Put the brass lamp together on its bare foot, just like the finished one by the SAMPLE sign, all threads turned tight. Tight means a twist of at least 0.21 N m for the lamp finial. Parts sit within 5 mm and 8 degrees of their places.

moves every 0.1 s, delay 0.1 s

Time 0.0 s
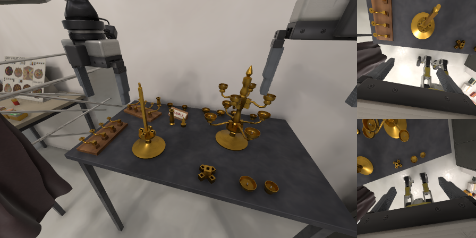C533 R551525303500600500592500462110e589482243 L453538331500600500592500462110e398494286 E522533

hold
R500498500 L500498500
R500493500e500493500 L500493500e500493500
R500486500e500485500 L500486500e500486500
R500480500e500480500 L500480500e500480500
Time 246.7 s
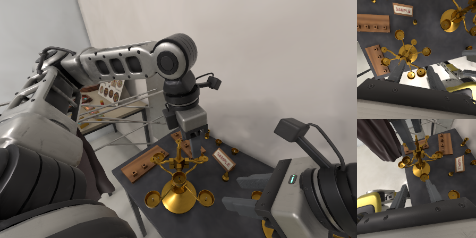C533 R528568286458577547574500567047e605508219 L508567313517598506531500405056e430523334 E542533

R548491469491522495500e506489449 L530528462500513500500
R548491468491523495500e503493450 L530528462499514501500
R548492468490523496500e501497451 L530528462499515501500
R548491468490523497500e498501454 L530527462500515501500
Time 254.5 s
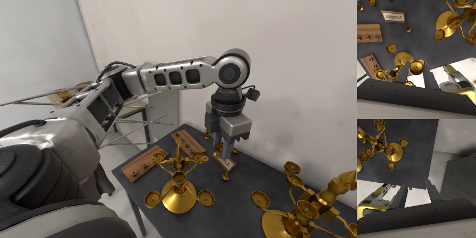C533 R603552233507598518593500463047e603521155 L526571323508600502532499405035e454533342 E542533

L469500544501489500500
L462500537501490500500e459501492
L459501530500491500500e457498488
L462504524500493500500e463502488
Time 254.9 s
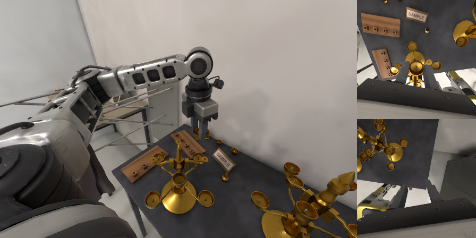C533 R603553233507598518593500463047e603522154 L513572338508600504545500411035e440535339 E542533

L468507519500494501500e469505488
L477510513
L486512508
L494508504
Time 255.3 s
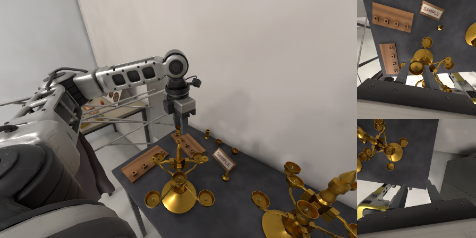C533 R603552233507598518593500463047e604521155 L500575345507600504551500414035e427535334 E542533

hold
L500500500
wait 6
L500507499501499500500
L499513499
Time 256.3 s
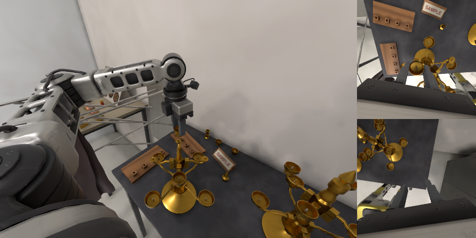C533 R603552233507598518593500463047e603521155 L499576346507600504551500414035e425535334 E542533

L499513500
L500510500
L500508500
L500506500
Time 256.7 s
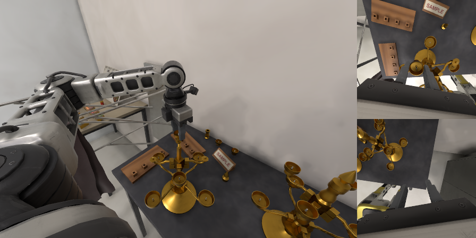C533 R603552233507598518593500463047e603521155 L499582346507600505551501414035e424537333 E542533

L500505500
L500504500
hold
hold
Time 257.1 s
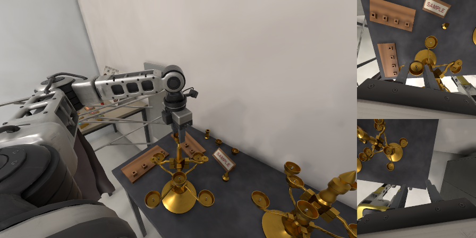C533 R603552233507598518593500463047e603521155 L499584346507600505551501414035e424537333 E542533

hold
L500500500500500499512
hold
L500500500500500500500
hold
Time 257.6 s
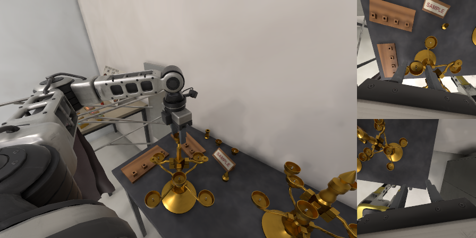C533 R603552233507598518593500463047e604521155 L499584346508600505551500414047e424537333 E542533

hold
hold
L499486497
L497471494
